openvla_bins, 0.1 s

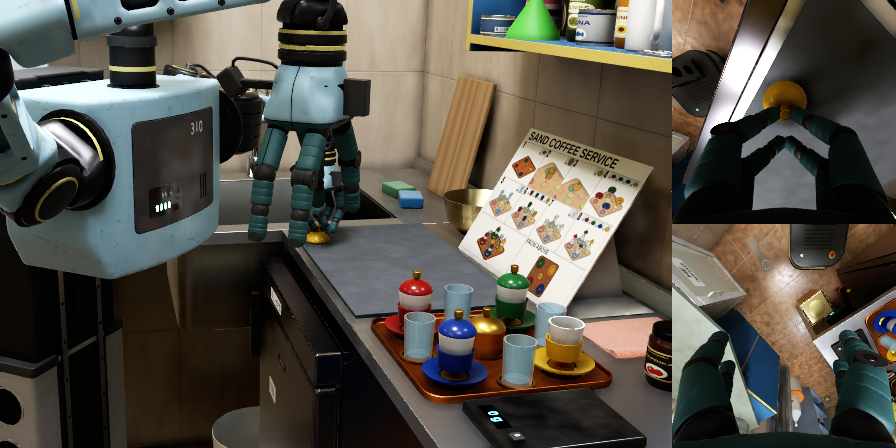R -25 -11 756, -3 96 27, 37 -23 90, 112, tips 19 -66 131, 19 66 131, -19 66 131, -19 -66 131. L -26 4 1774, 2 98 22, 68 -18 71, 8, tips 19 13 130, 19 -11 130, -19 -4 130, -19 7 130. Base. Camera 526, 3 -96 -27

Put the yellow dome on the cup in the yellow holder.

128 128 128 128 128 128 255 128 128 128 128 128 128 128 128 128 128 128 128 128 125 127 128 128 128 0 128 128 128 128 128 128 128 128 128 128 128 128 128 128 128
